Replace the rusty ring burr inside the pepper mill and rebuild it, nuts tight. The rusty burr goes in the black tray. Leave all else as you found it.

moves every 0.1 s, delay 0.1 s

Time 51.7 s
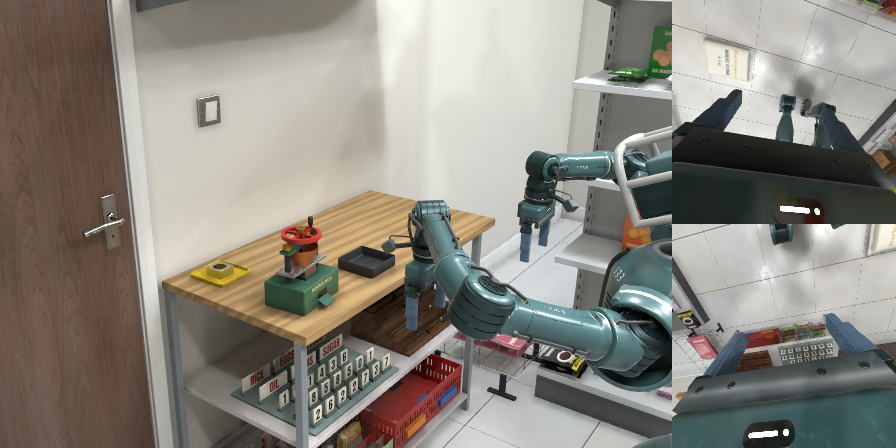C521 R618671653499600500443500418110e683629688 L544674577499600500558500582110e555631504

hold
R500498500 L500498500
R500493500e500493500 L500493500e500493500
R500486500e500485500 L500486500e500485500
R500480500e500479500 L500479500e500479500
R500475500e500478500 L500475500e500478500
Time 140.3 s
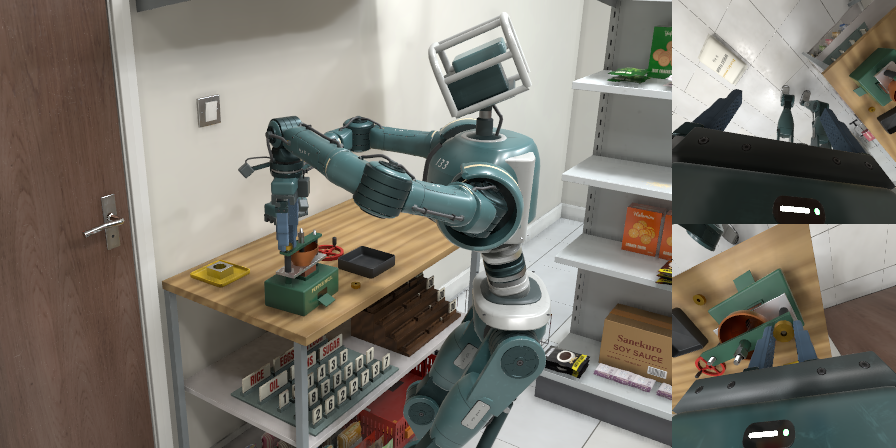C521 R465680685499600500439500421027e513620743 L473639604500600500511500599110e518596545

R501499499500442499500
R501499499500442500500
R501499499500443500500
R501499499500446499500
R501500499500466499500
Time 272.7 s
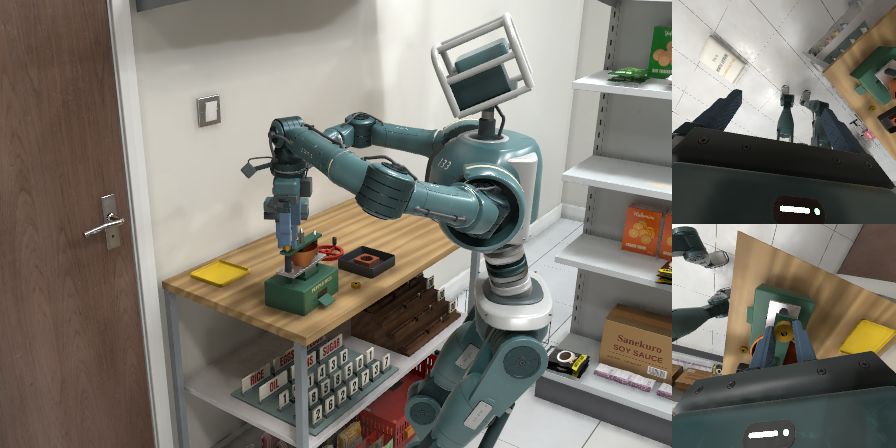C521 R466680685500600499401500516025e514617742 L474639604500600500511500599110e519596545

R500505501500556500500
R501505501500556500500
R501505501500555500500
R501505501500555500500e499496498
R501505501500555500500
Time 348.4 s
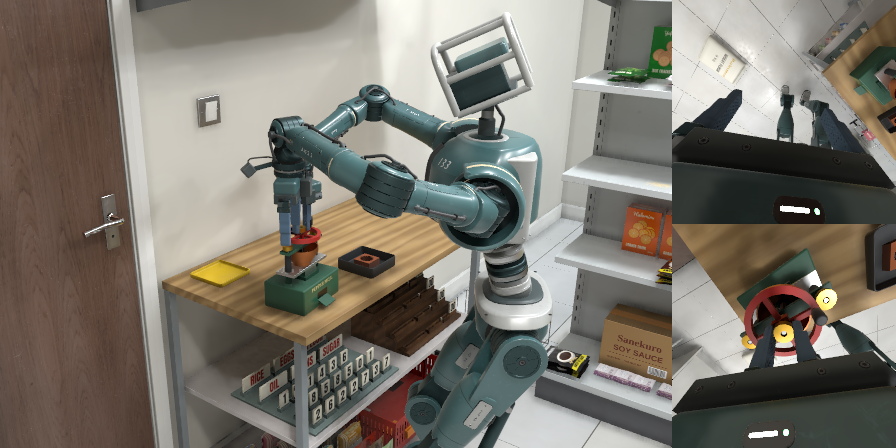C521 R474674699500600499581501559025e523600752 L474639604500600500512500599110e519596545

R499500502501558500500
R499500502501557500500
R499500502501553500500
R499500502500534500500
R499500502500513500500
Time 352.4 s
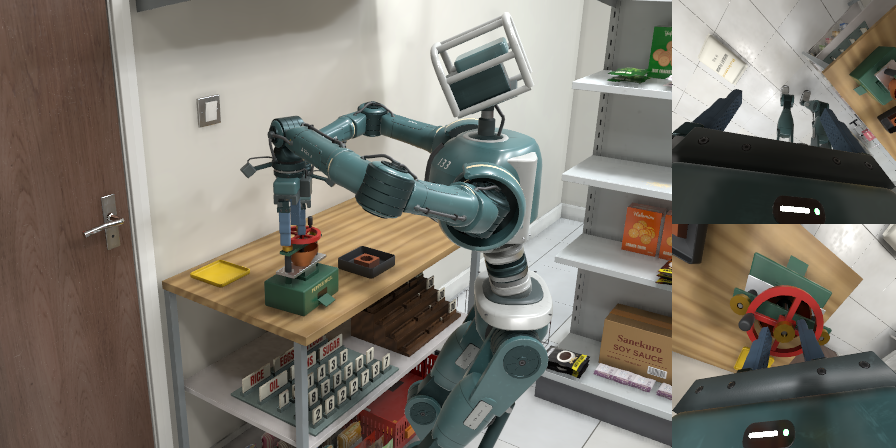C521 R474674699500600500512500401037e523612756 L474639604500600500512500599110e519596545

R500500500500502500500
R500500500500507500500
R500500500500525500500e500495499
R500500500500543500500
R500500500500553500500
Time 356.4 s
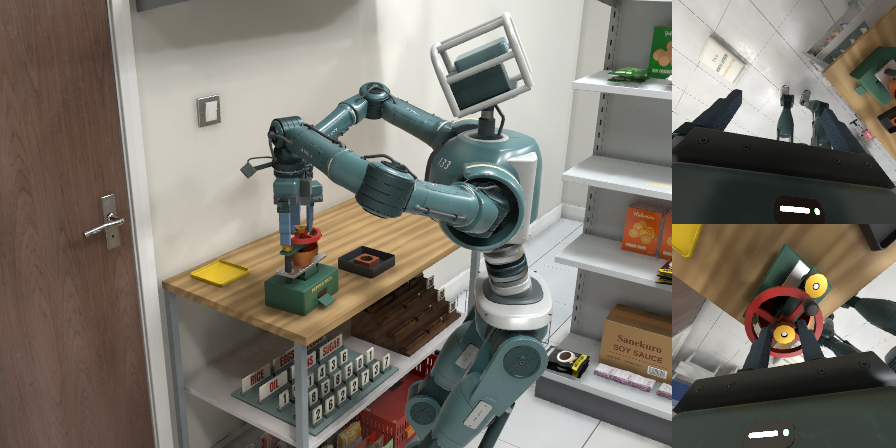C521 R474674699500600499590500543037e524598751 L474639604500600500512500599110e519596545

R500500500500444500500
R500500499500444500500
R500500500500445500500
R500501500500445500500e500505502
R500500500500444500500
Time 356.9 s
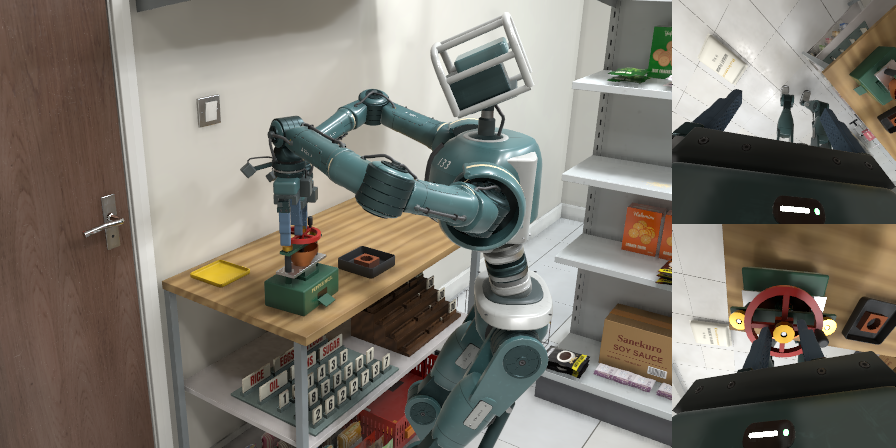C521 R474674699500600499512501599037e523603753 L474639604500600500512500599110e519596545

R500500500500444500500
R500500500500445500500
R500500500500444500500
R500500500500444500500e500502501
R500501500500444500500
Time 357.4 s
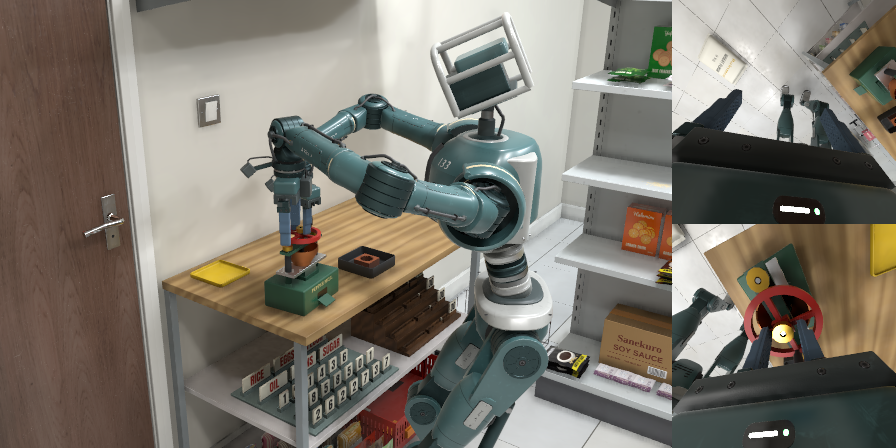C521 R474674699500600500422500562037e523606754 L474639604500600500512500599110e519596545

R500500499500445500500
R500500500500445500500
R500500500500444500500
R500500500500444499500
R500500500500444500500e500503501
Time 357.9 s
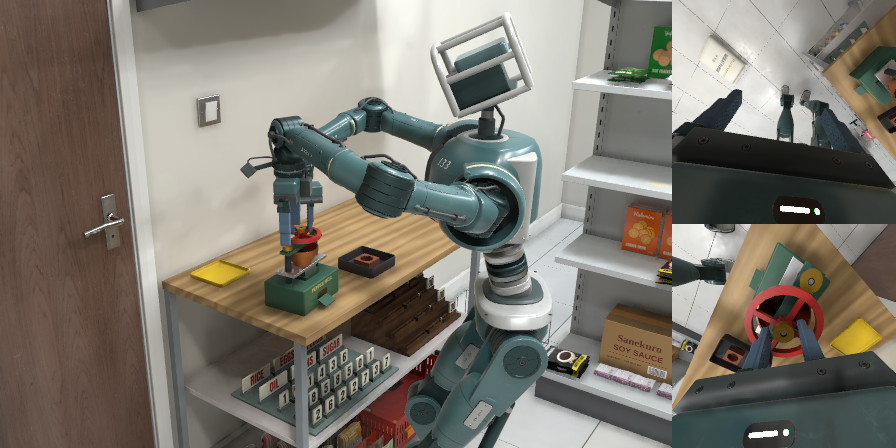C521 R474674699500600500406499467037e523609755 L474639604500600500512500599110e519596545

R500500500500444500500
R500500500500444500500
R500500500500448500500
R500500500500467500500
hold
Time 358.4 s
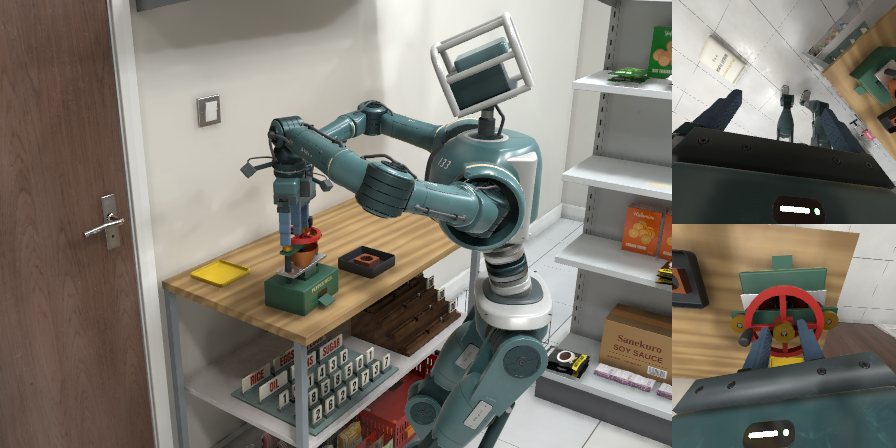C521 R474674699499600499476499403037e523611756 L474639604500600500512500599110e519596545

R500500500500498500500
hold
hold
R500501500500502500463
R500500500500507500500
R500500500500525500500e500496499
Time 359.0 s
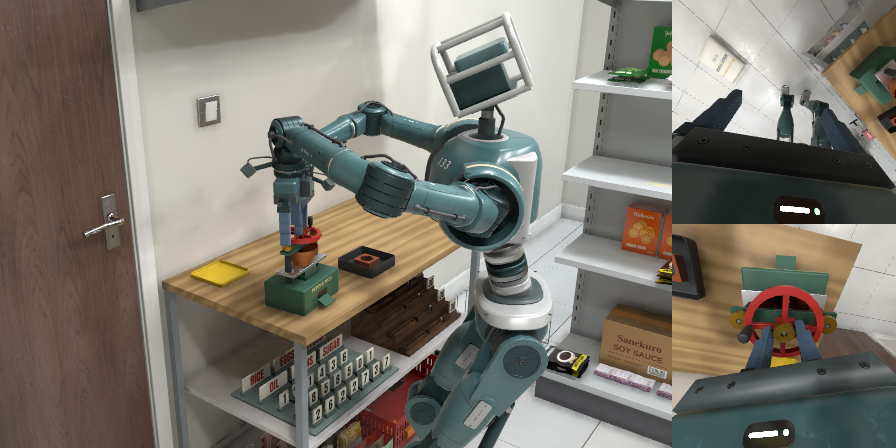C521 R474674699499600499475499403027e523611756 L474639604500600500512500599110e519596545

R500500500500543500500
R500500500500553500500
R500500500500555500500e500494498
R500500500500555500500
R500500500500555500500
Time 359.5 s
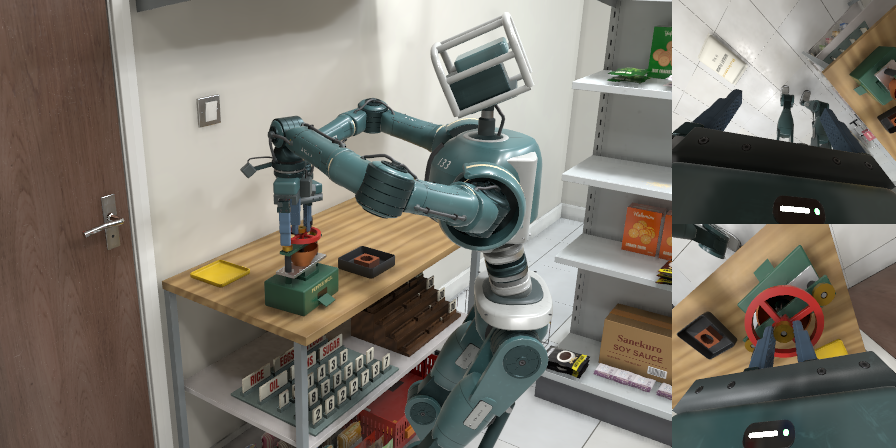C521 R474675699499600500412499452026e523609755 L474639604500600500512500599110e519596545

R500500500500555500500
R500499500500555500500e500493498
R500499500500555500500
R499499500500555500500
R499499500500555500500
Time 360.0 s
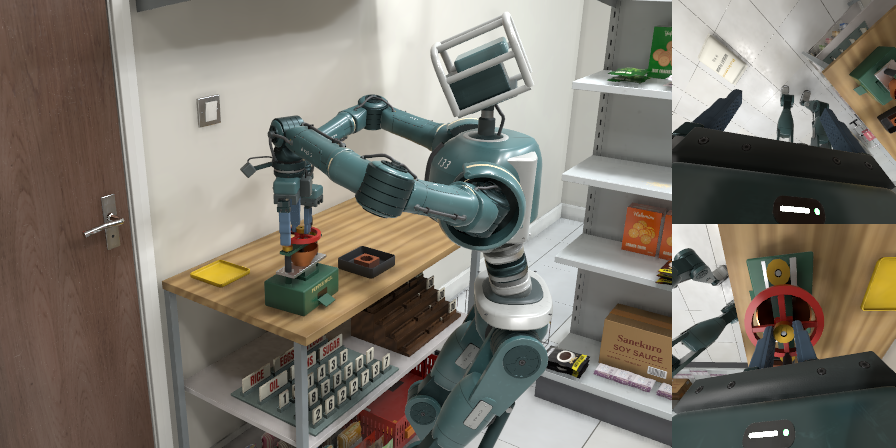C521 R474675699500600500412500548026e523607754 L474639604500600500512500599110e519596545

R499499500500555500500e501492498
R499499500500555500500
R499499501500555501500
R499499501500556501500
R499499501500557500500e501491497
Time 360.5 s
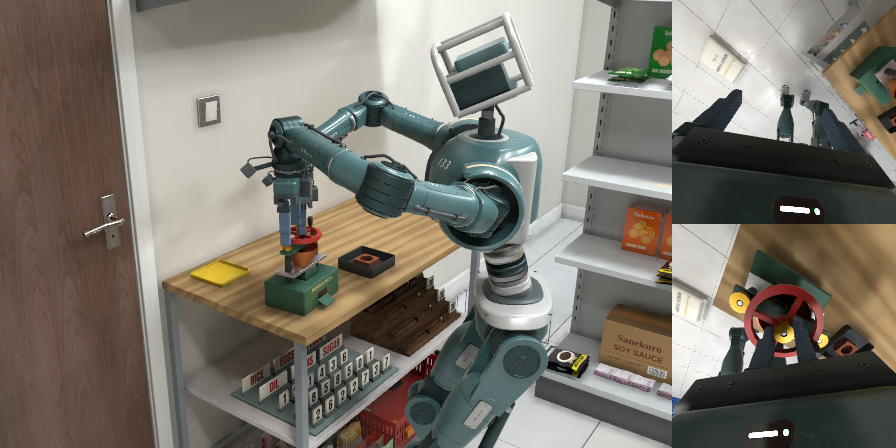C521 R474675699500600499491501600026e523604753 L474639604500600500512500599110e519596545

R499499501500557500500
R500499501501557500500
R500499501500556500500
R500499500500556500500
R500500500500557500500e501490496
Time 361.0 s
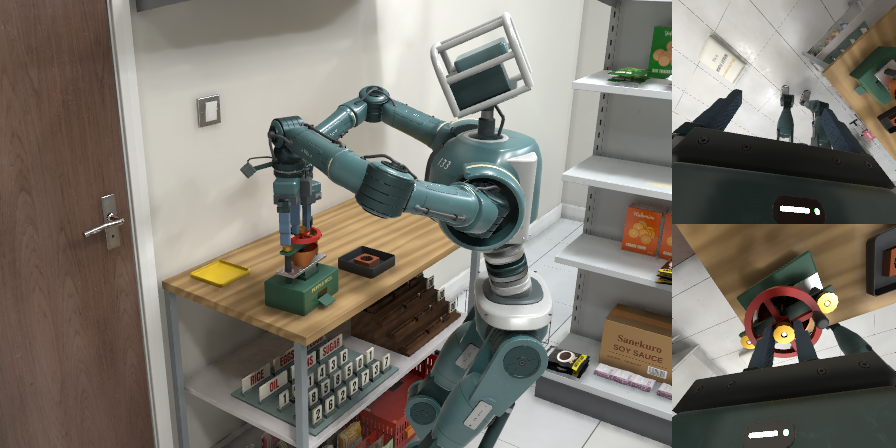C521 R474674699500600499579501562028e523600752 L474639604500600500512500599110e519596545

R500500500500554500500
R500500500500534500500
R500500500500513500500
hold
hold
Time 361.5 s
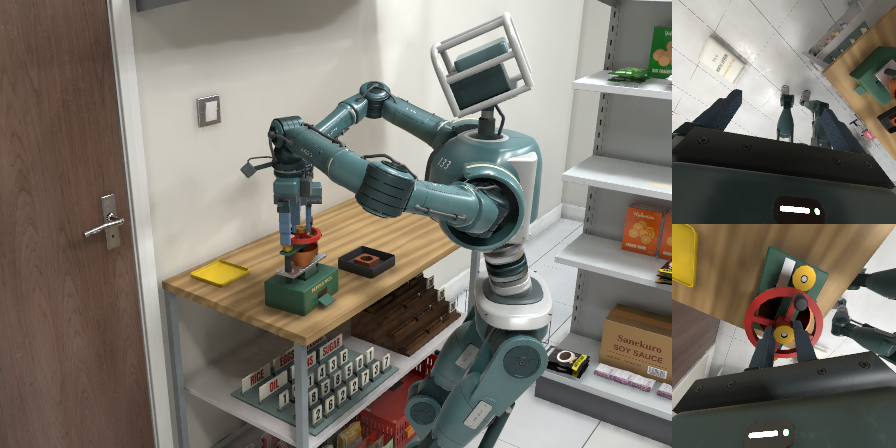C521 R474674699500600499600500507026e524597751 L474639604500600500512500599110e519596545

R499500500500502500520
hold
hold
hold
R501498500
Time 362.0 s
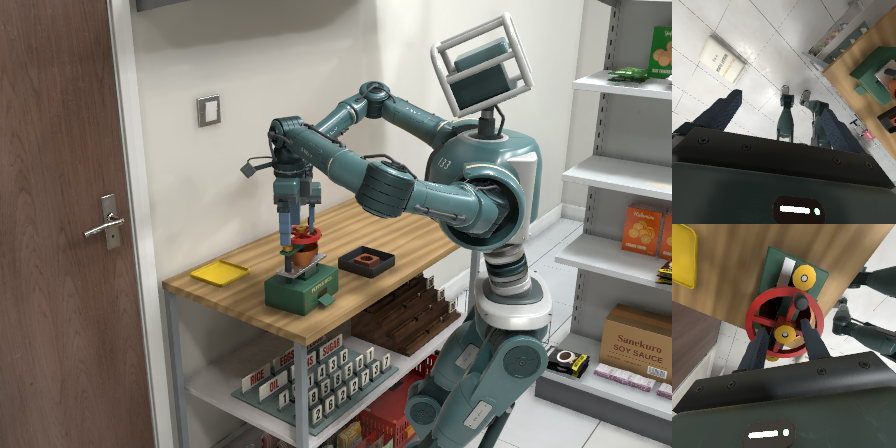C521 R474674699500600499600500505046e524597750 L474639604500600500512500599110e519596545

R500489500
R500479500500499500500
R502472500500493500500
R507469500500486500500
R518468501500479500500
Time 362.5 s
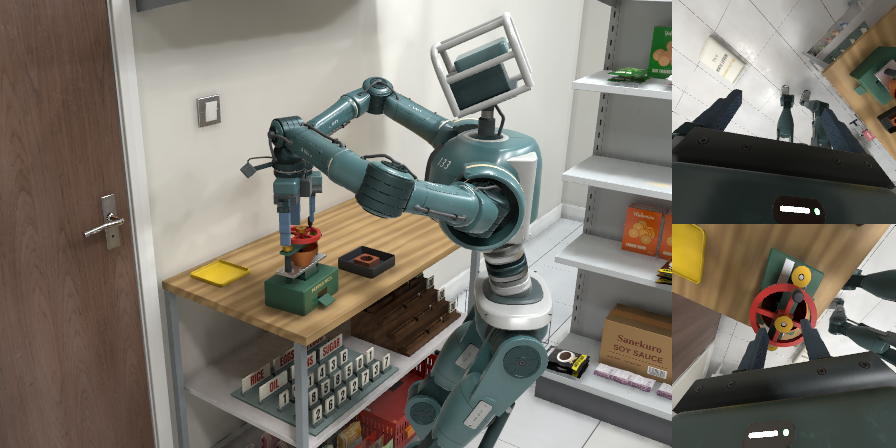C521 R475665699500600499599500512046e525594751 L474639604500600500512500599110e519596545

R530471502500474499500
R539478503500475499500
R543484504500478500500
R546490504500481500500e525495520
R547493504500483499500e525496519
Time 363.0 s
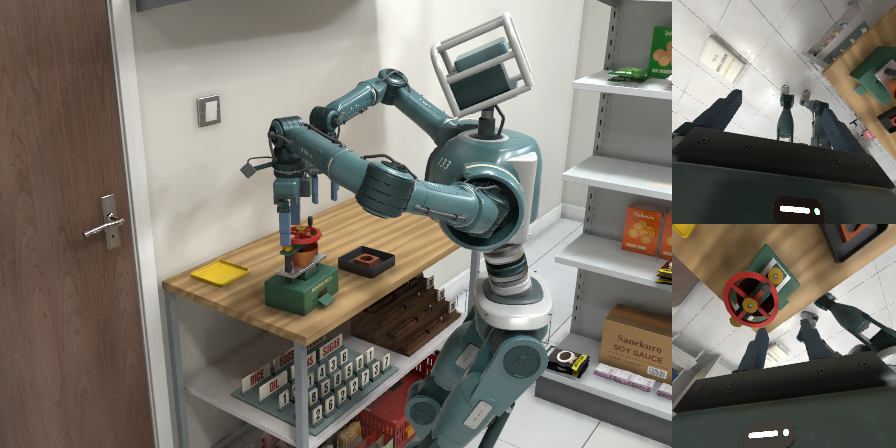C521 R493653701499600499586501552046e535590760 L474639604500600500512500599110e519596545

R545497503500485499500
R541499503500488499500
R525500502500493499500
R509500501
R501500500
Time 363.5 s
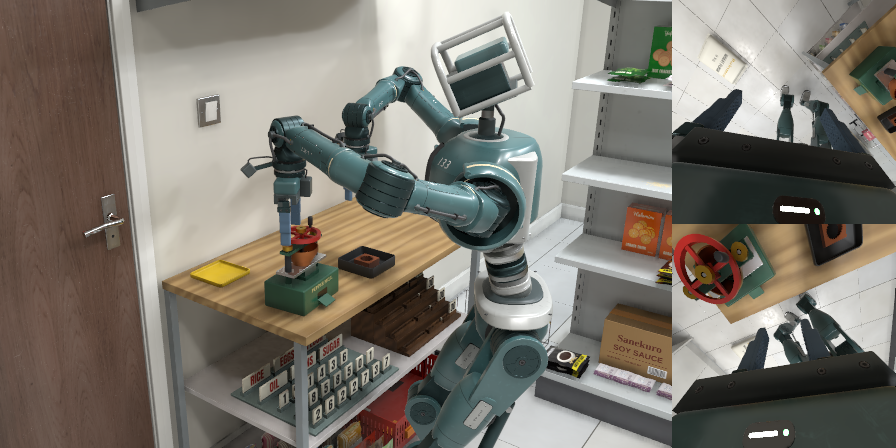C521 R511652702500600500573501568046e546589768 L474639604500600500512500599110e519596545

hold
hold
hold
hold
hold
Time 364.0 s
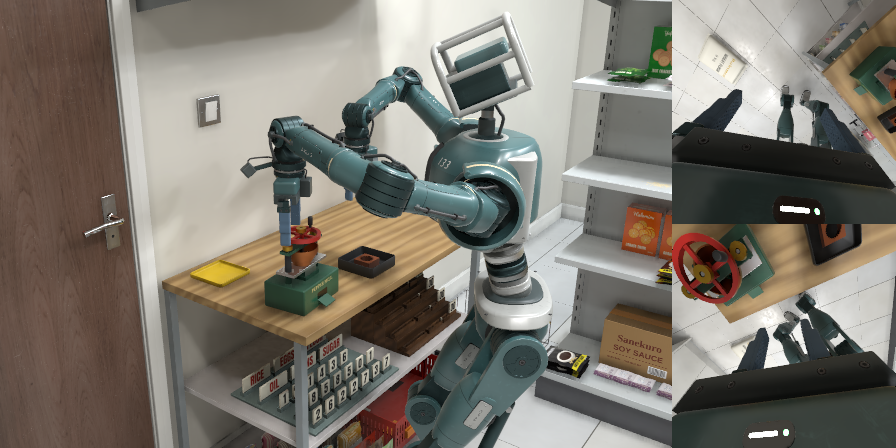C521 R511652702500600500573500568046e546590768 L474639604500600500512500599110e519596545

hold
hold
hold
hold
hold
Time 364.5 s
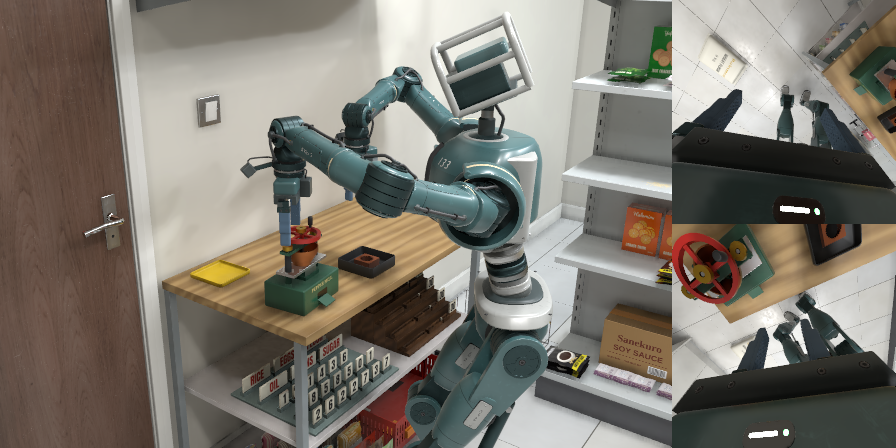C521 R511652702500600500573500568046e546590768 L474639604500600500512500599110e519596545

done
